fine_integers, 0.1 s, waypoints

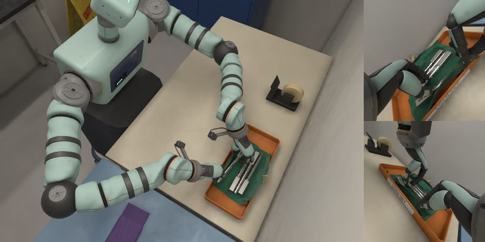R 585 -135 59, 10 37 -93, 90 36 24, 0, tips 9 40 104, 15 39 104, 1 42 107. L 625 -48 50, -9 -3 -100, -98 16 8, 18, tips 13 -24 104, 18 -54 105, 4 -55 105. Base. Camera 654 -457 883, -28 44 -85, 85 52 -1
58459,-13466,5909,-16207,-24930,-5589,0,900,4047,10379,1540,3931,10440,96,4227,10733,62452,-4815,4961,19778,-23280,-517,1778,1303,-2412,10411,1777,-5416,10508,360,-5484,10503,0,0,0

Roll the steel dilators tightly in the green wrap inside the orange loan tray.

58397,-13454,5858,-16244,-24901,-5596,0,1424,5311,9896,1647,3047,10049,362,3453,10323,62427,-4818,4522,19777,-23322,-425,1676,1303,-2259,10469,1805,-5551,10546,356,-5569,10544,-9,26,1
